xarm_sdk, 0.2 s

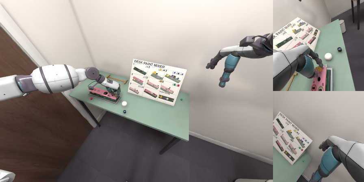R 615 -319 369, 0 0 -100, 100 0 0, 119, tips 21 -14 152, 30 130 154, 6 130 155. L 640 260 68, 2 1 -100, -32 95 0, 0, tips 8 -45 154, 37 -70 155, 9 -56 87. Base. Head 9 48. Camera 192 13 645, 67 11 -74, 16 -99 0
right.set_servo_cartesian([615.4, -318.5, 369.2, -180.0, 0.2, 90.0])
right.set_gripper_position(850)
right.move_thumb(21.3, -13.6, 151.9)
right.move_index(30.0, 129.6, 153.6)
right.move_middle(5.7, 130.3, 154.5)
left.set_servo_cartesian([639.7, 260.4, 68.2, 179.9, 1.5, -161.6])
left.set_gripper_position(0)
left.move_thumb(8.4, -45.4, 153.7)
left.move_index(37.3, -69.8, 154.7)
left.move_middle(8.7, -55.9, 87.2)
base.move(0.0, 0.0, 0.0)
head.move(9.0, 47.7)

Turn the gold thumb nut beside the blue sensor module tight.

right.set_servo_cartesian([616.0, -318.6, 369.0, -180.0, 0.2, 90.0])
left.set_servo_cartesian([640.9, 260.0, 67.0, 179.9, 1.5, -161.7])
left.move_thumb(4.3, -45.0, 152.8)
left.move_index(40.6, -72.2, 153.8)
left.move_middle(8.7, -55.9, 86.9)
base.move(0.0, -0.1, 0.0)
head.move(8.9, 47.7)
